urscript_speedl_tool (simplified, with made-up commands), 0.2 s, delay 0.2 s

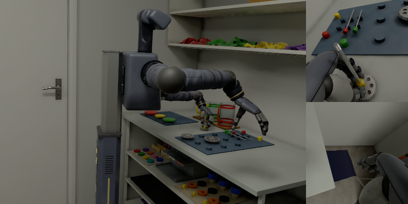R 400 324 1236, 0 100 0, 96 0 -29, 96, tips 15 -12 123, 21 106 124, 4 106 125, -13 107 122, -28 104 102. L 379 536 2082, -18 94 -29, -84 0 54, 11, tips 15 -34 124, 24 -62 125, 6 -59 125, -10 -43 56, -22 -41 51. Base. Camera 565, 1 19 98, 100 -5 0

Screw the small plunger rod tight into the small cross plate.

right: speedl(in_tool([0.000, 0.000, 0.000, 0.00, 0.00, 0.00]), a=5)
right: rq_move(0)
right: set_thumb([0.000, 0.000, 0.000])
right: set_index([0.000, 0.000, 0.000])
right: set_middle([0.000, 0.000, 0.000])
right: set_ring([0.000, 0.000, 0.000])
right: set_little([0.000, 0.000, 0.000])
left: speedl(in_tool([0.007, 0.001, -0.001, 0.55, 0.00, -1.58]), a=5)
left: rq_move(177)
left: set_thumb([-0.001, 0.029, 0.000])
left: set_index([-0.001, -0.018, 0.000])
left: set_middle([0.000, -0.029, 0.000])
left: set_ring([0.001, 0.006, 0.016])
left: set_little([-0.002, 0.005, 0.015])
set_base([0.000, 0.000, 0.00])
